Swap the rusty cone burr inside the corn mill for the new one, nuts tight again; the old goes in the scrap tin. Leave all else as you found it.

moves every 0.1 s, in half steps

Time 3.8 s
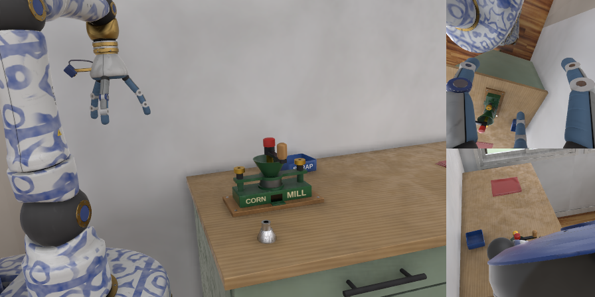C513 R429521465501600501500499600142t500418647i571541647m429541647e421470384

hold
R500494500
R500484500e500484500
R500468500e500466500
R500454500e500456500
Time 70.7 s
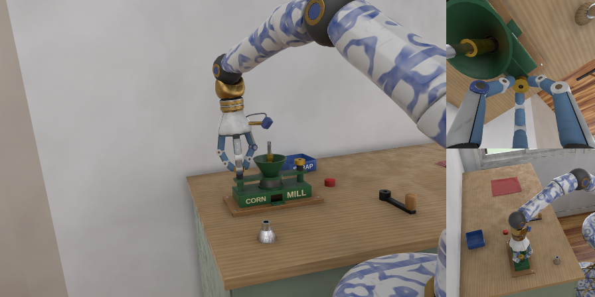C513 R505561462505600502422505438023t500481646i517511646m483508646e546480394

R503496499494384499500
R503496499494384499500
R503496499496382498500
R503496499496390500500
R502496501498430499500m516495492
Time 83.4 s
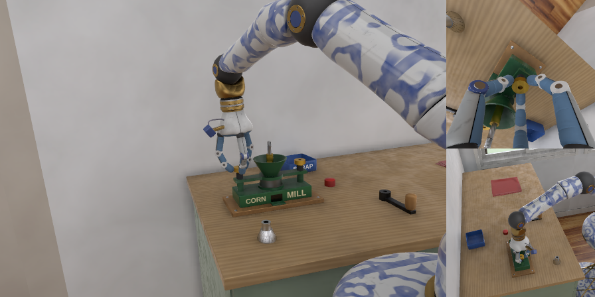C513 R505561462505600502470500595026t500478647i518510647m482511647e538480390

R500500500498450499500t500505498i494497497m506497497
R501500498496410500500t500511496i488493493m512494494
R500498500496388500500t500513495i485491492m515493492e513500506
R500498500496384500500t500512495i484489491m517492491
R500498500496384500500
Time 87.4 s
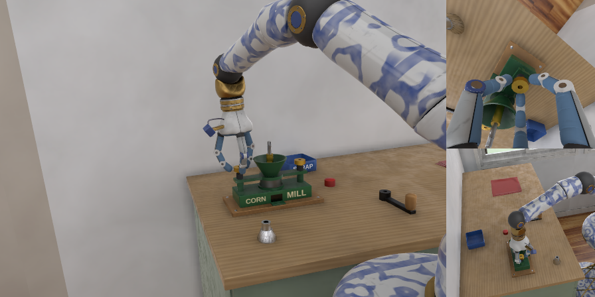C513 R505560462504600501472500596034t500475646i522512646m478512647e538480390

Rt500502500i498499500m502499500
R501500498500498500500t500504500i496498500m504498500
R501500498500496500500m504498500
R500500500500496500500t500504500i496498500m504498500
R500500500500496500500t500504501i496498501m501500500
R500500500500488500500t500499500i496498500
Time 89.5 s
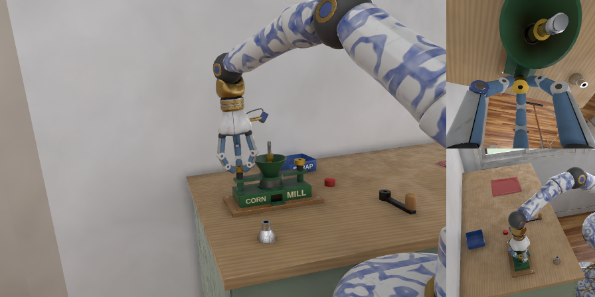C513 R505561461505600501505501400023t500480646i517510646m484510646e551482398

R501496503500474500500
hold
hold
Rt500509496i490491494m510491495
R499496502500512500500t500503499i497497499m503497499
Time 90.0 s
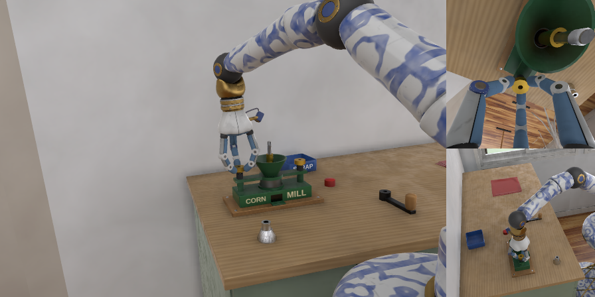C513 R505561462504600501516501401023t500480646i517510646m484511646e552482398

R499494502503552499500t500499500i501500500m499500500
R500494500504594500500t500499500i501501500m499500500
R500494500504614500500t500498499i501501499m498500499
R500496500504618502500t500497500i502501499m499499499
R500498500504618500500m498500500
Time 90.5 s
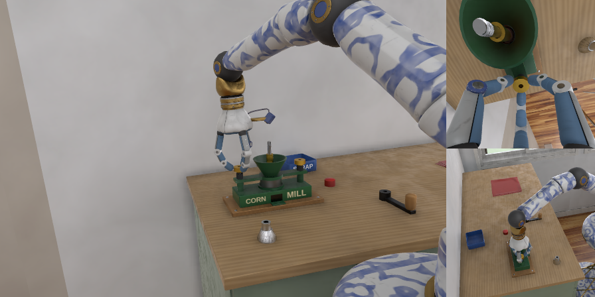C513 R505560462504600501434504425029t500477646i520512646m482512646e548480396

R500498500504618500500t500499500i501501500m499500500
R500500500504618500500m499500500
R500500500504618502500m499501500
R500500500504618502500t500499500i501500500m498501500
R500500500504618500500t500498501
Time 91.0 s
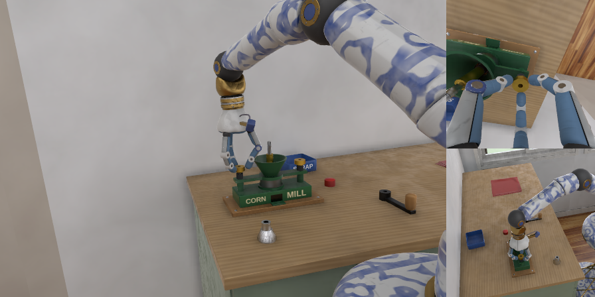C513 R505559462504600501403503522032t500476646i521512646m480513646e544480393

R500500500504618500500i501500501
R500502500504618500500
R501504498504616502500m499500500
R500506500504610502500
R502502501502570501500
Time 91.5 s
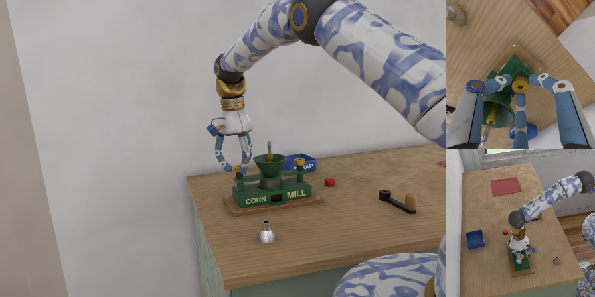C513 R505560462504600501468500595034t500475647i522513647m478513646e539480390

R500500500500526500500
hold
hold
Rt500503500i497498500m501499501
R502500501500498500500t500505500i495497500m503498501
R502500501500496500500t500505500i495497500m504497500
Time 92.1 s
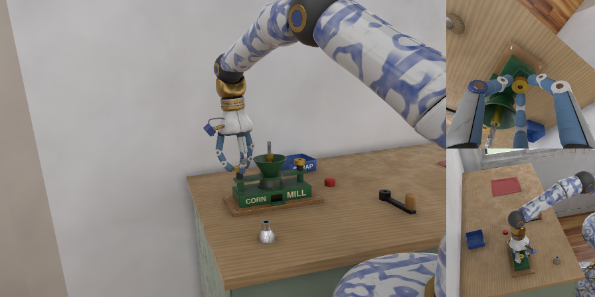C513 R505560462504600501471500596029t500478647i519511647m480512647e539480390

R501500498500496500500t500505500i495497500m505497500
R500500500500496500500t500500499i499499500m505497500
R500500500500488500500t500502500i497498499m501499500
R500500500498450499500t500507497i491495495m507496496
R500500500498410499500t500511496i486492493m511494494
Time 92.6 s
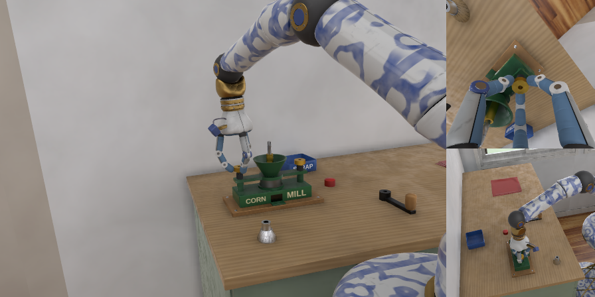C513 R505560462504600501448501585024t500479647i517510647m482510647e540480391

R502500501496388500500t500512495i486491493m513493493e513500506
R502498501496384500500t500513494i486490492m515493492
R500498500496384500500t500513494i484489491m516492492
R502498501497384501500t500514493i483490490m516492491
R500498500497382501500t500514494
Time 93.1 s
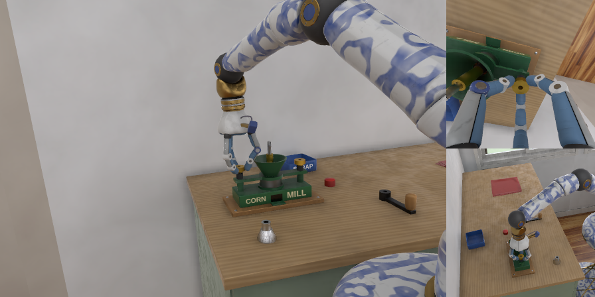C513 R505561462503600501400503497023t500480646i517509647m483510646e544480393

R500498500498382499500m516491491
R499496502496384498500
R499496502496384500500
R500496500496382500500
R500496500497382501500
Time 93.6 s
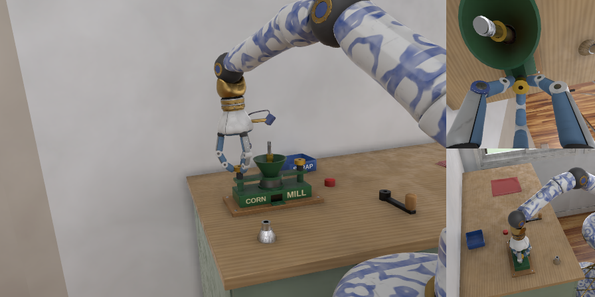C513 R505560462504600501455503411023t500481646i517510647m483510646e549481396

R500496500497384501500
R500496500497392501500
R500496500498430499500
hold
R498496499500496500500
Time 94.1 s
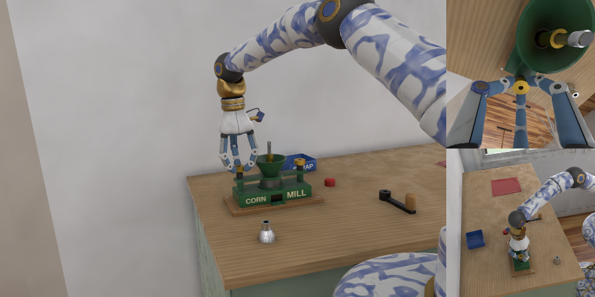C513 R505560462503600501516501401023t500481646i517510647m483511646e552482398

hold
Rt500509496i486492493m512492494
Rt500503499i495497498m504497498
R500496500500510500500t500499500i501500500m499500500
R501496498500550500500t500499500i501500500m499501500
R501494498502592501500t500498500i501501500m498501500
R500496500503614499500t500498500i501502499m498501500
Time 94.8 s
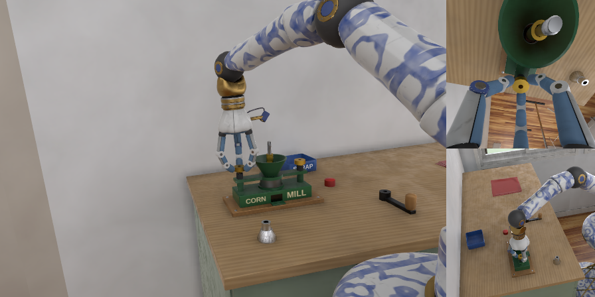C513 R505560462503600501482502402028t500479647i520511648m482512647e551481397

R500498500503618499500t500496500i502502499m497501500
R500500500504618500500
R503498499504618500500i502501500
R502498501502616501500
R500500500502616501500
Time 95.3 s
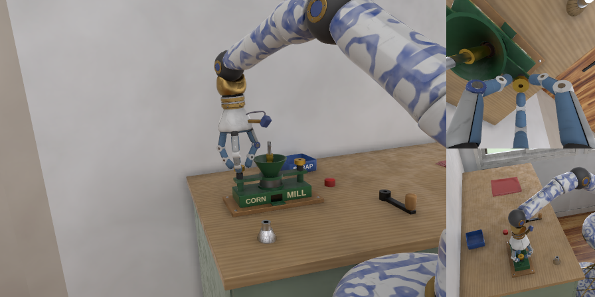C513 R505559462503600501405503469034t500475647i522513647m479513647e546479394

R500502500502618501500
R500500500502618501500m499500500
R500500500502618501500
R500502500503618499500
R501504498503618499500
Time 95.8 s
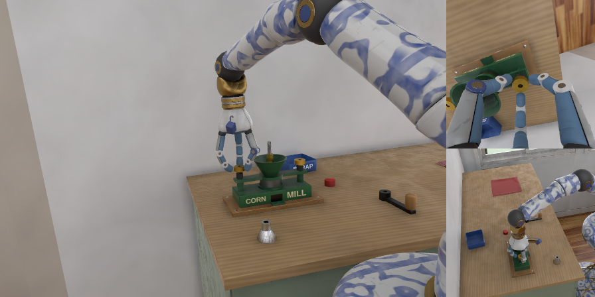C513 R505559462503600501428501569034t500475647i522513647m478513647e542479391

R501504498502610501500
R500502500502570501500
hold
R500500500500504500500
hold
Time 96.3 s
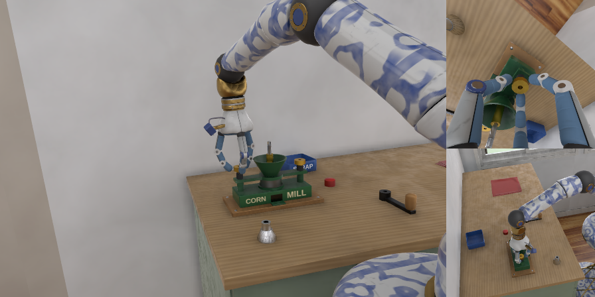C513 R505560462502600501472500596035t500475647i522513647m478513647e539480390

hold
R500500500500498500500t500503500i497498500m502498500
R500500500500496500500t500506500i495497500m504497500
R500500500500496500500
R500498500500496500500i495497500m505498500
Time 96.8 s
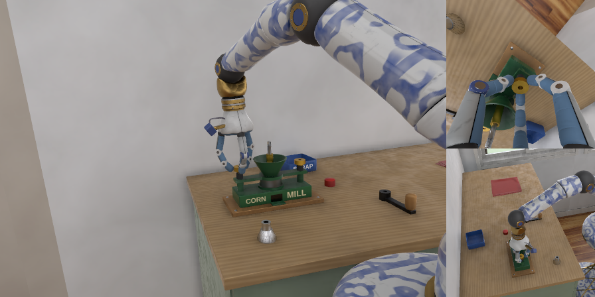C513 R505560462502600501471500596027t500478647i518511647m481511647e539480390

Rt500500499i495497500m505498500
R502500501500490500500t500505498i495497498m505498498
R502500501500450500500t500511496i489494494m510494495
R500500500498408499500t500516494i484491490m516491491
R500498500497388501500i483489490m516492491
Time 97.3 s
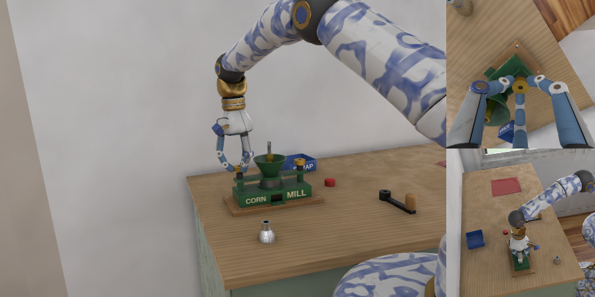C513 R505560462503600501439501580023t500480647i516511647m482509647e541479391

R500498500497384501500i484489490e515500507
R500498500497382501500
R500498500498382499500m516494492
R500498500497384501500i485488491
R500498500497384501500
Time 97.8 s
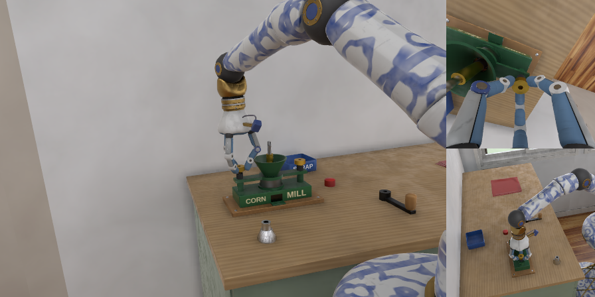C513 R505560462503600501401503486023t500480647i516510647m482509646e545480394

R500496500497384501500
R500496500499382502500
R500498500499382502500
R500496500498382499500
R500496500498384499500
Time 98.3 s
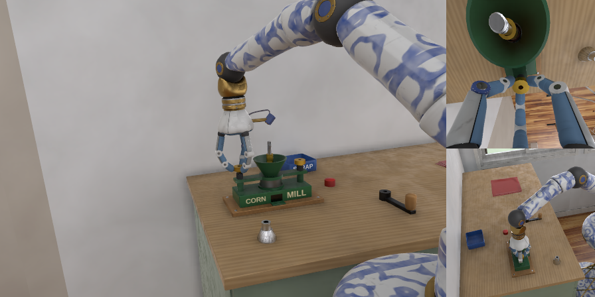C513 R505560462503600501465502406023t500481647i516510647m483509646e550481397

R500498500497392501500
R501498498499430502500
R500496500500472500500
R501492498
R500494500
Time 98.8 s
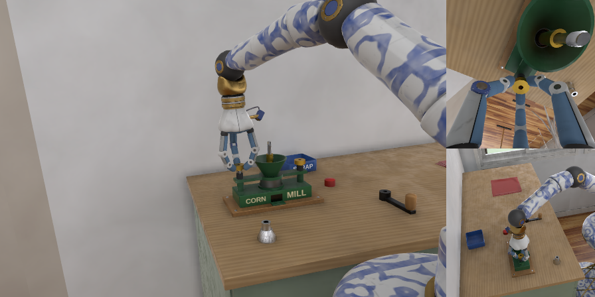C513 R505559462502600501517501401023t500481647i517510647m483509646e553481398

R502496501
Rt500513494i484487490m516494492
hold
hold
R501478498500508500500
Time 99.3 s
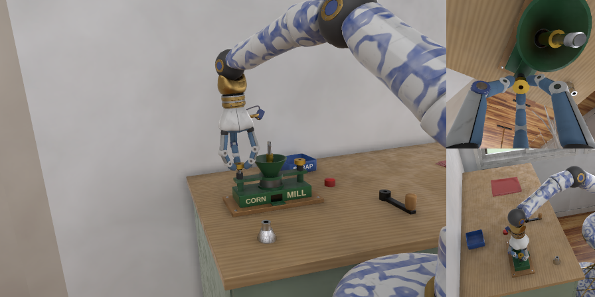C513 R505559462502600501517501401023t500481647i517509647m484510646e553481398

R504456495500518500500
R516448485500530500500i483489490m514492493
R531456472500538500500
R551476451500544500500
R570498435500546500500
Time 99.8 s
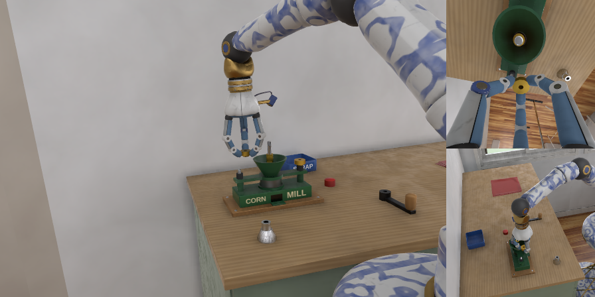C513 R512549456502600501489501401023t500481647i517510647m484510646e557471391

R581522425500548500500
R584538424500550500500
R582550423500552500500
R581558425500552500500
R578564428497550501500
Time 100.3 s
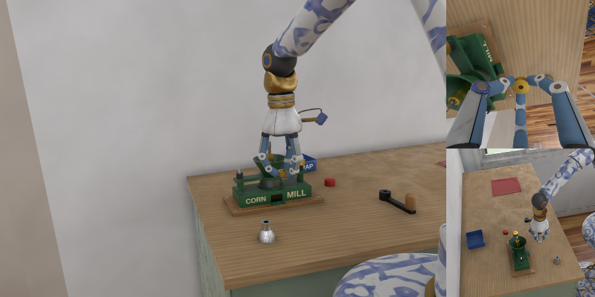C513 R533560436501600502445502416023t500481647i517510647m484510646e568456374

R577566430497550501500
R572572434498548499500
R566574438498546499500
R550568455500544500500
R533556471500542500500
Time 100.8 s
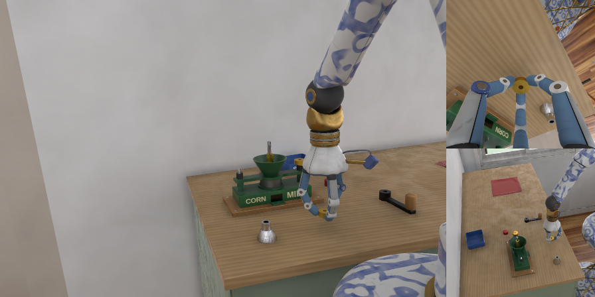C513 R550579420500600501415501447023t500481647i517510647m484510646e571454370

R516540485498528499500i482489489m514493493
R505524494498512499500
R501512498
hold
hold
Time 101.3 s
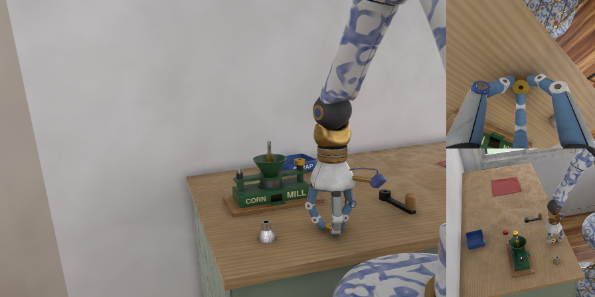C513 R553585418500600500409500459023t500481647i517510647m483510646e570456374

hold
hold
R500498500500502500500t500507497i491494495m507496497
Rt500501500i499500500m501500500
Rt500499500i501500500m499500500
Rt500498500i501500500m499501500
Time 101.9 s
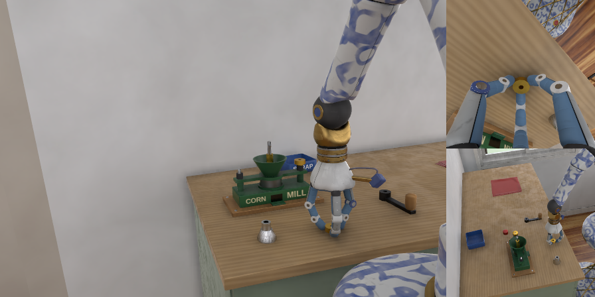C513 R553585418500600500409500460026t500479647i519511647m482511647e570456374

Rt500498499i501500499m499501499
R500496500t500497499i502501499m498501499
R500478500t500496500i504502500m496502500
R496460503500504500500i503502500
R486444511500516500500
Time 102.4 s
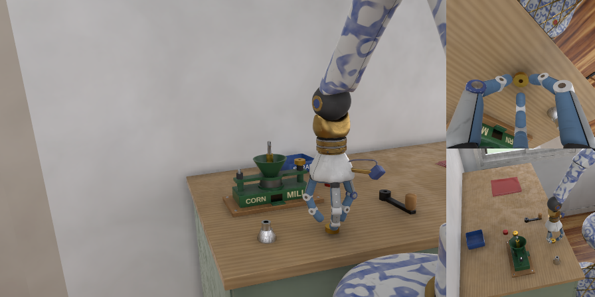C513 R552579418500600500408500462035t500475647i522513647m478513646e570454371

R472436527500530500500
R454432542500538500500
R442430554500540500500
R431432563500542500500
R429438566500544500500e464516525
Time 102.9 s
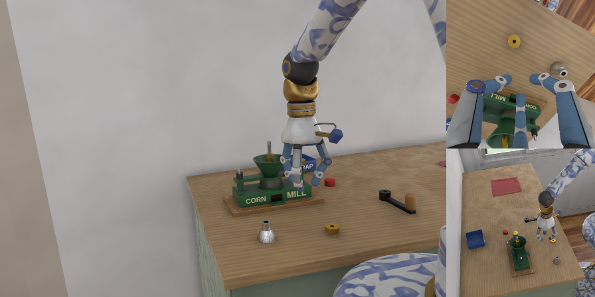C513 R538561431501600501400501497036t500474647i523513647m478513646e566453368

R426444569500544500500
R424448568500544500500
R422454572500546500500
R422460574500546500500
R422474574502544501500
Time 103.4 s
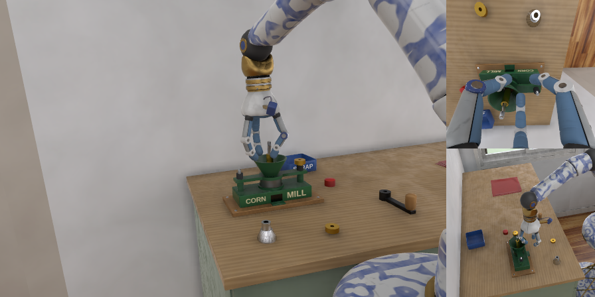C513 R518548450501600500407501537036t500474647i523513647m478513646e555462379

R425490571502544501500
R440510558502542501500
R456528541502542501500
R476536524502540501500
R488536512502536501500
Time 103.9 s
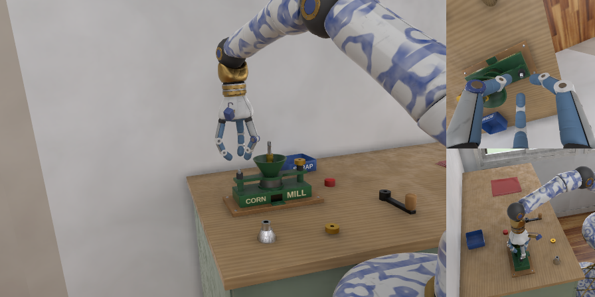C513 R506553461501600500427501569036t500474647i523513647m478513646e544477390

R496522505502522501500
hold
hold
R503500499
hold
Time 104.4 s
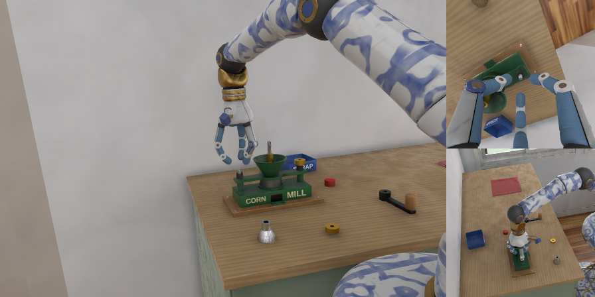C513 R505555462501600501432500573036t500474647i523513647m478513646e543478391

hold
R500516500t500503500i497498500m502499501
R500532500t500502499i498499499m501499500
R500540500t500507498i492495497m507496497
R500538500t500501500i499499500m501499500
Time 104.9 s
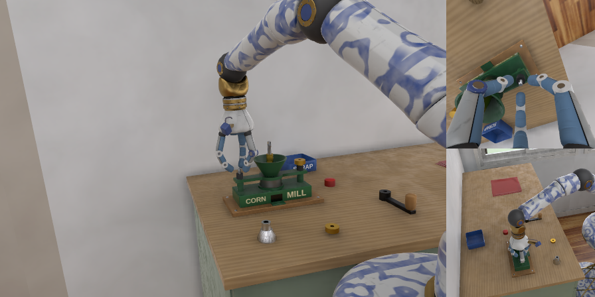C513 R505561462501600501432500573026t500479646i518510645m481511645e543479392

R500530500t500505499i494497498m506496498
R500522500t500499501i502501501m499501501
Rt500502499i497498499m503498499
Rt500498501i503501502m498501502
Rm498501501
hold
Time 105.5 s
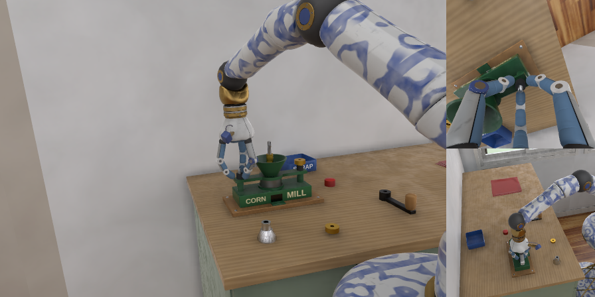C513 R505565462501600501432500573026t500479646i519510647m482511646e542480392

Rt500502500i498499500m502499500
Rt500505500i495498500m504498500
R500500500500502500500
Rt500505500i495498500m504498500
Rt500505500i495497500m504498500
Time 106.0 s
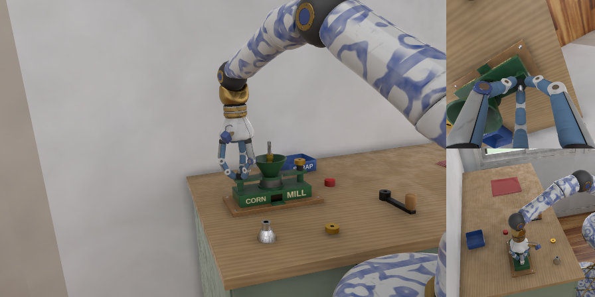C513 R505565462501600501432500574016t500484647i514508647m486508647e542480392

Rt500505500i495497500m504498500
Rt500499500i500499500m504497500
Rt500503498i495497497m503498498
Rt500507496i491495494m507496495
Rt500510496i489494494m509495495
Rt500507497i492495496m507496496
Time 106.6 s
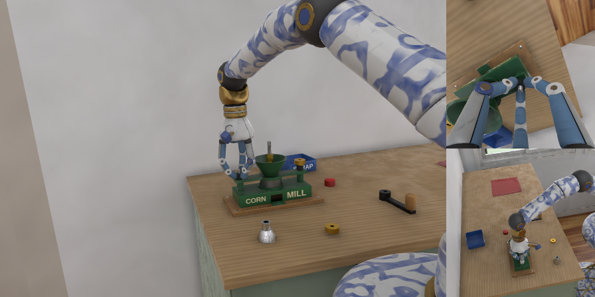C513 R505565462501600501432500574012t500486647i512507646m487507646e542480392

R500496500
R500480500
R500462500500502500500
R503452499500508500500
R504450495500516500500
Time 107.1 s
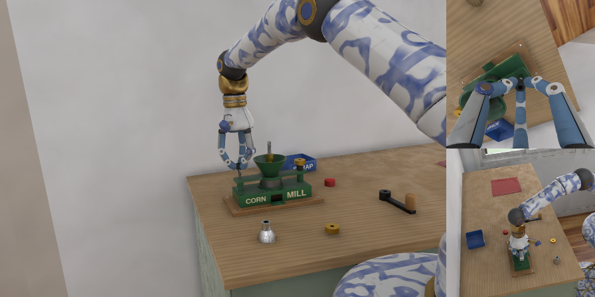C513 R506557462501600501435500576013t500486647i512507647m488507646e543478391

R516452485500540500500
R530460468500564500500
R553478447500578500500
R570500429498582499500t500508497i491493495m508495496
R579522420498586499500t500509496i490493494m509494495
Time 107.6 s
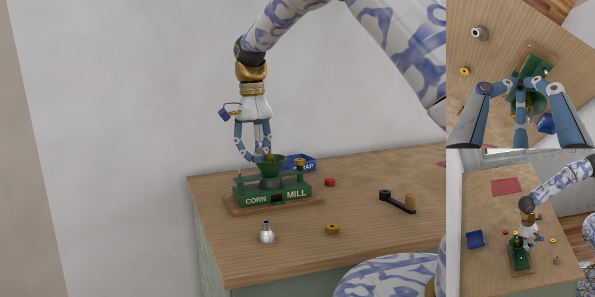C513 R518552449500600501492499600012t500486647i512507647m488507646e547465380

R581540421498590499500i489493494m510494495
R575560425498590499500
R567574432498588499500
R554588446498586499500
R542596458499584497500
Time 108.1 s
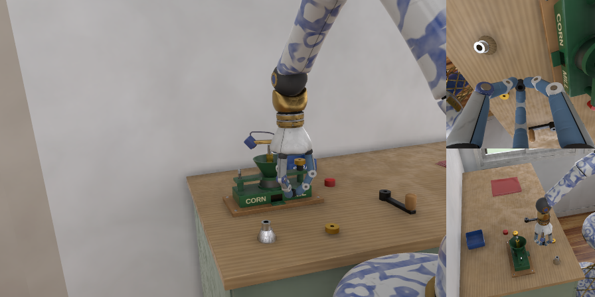C513 R535571432500600500567500574012t500486647i512507647m488507646e551457369

R525588474499582497500
R513568486500574500500
R505546494500548500500
R501528498500520500500
R500512500t500508496i491493495m508494496
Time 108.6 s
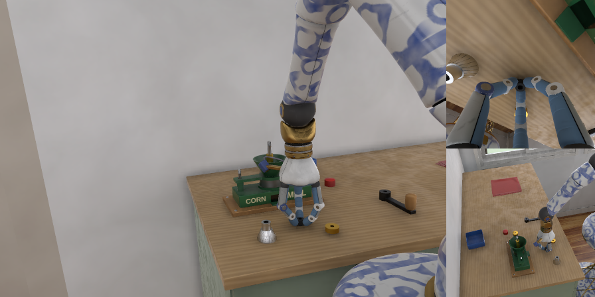C513 R538585429500600500592500538012t500486647i512507647m488507646e546462374

Rt500507497i493494496m506495497
hold
hold
Rt500503498i496497498m503498498
R500500500500502500500t500501500i499500500m501500500
Rt500499500i501501500m499501500
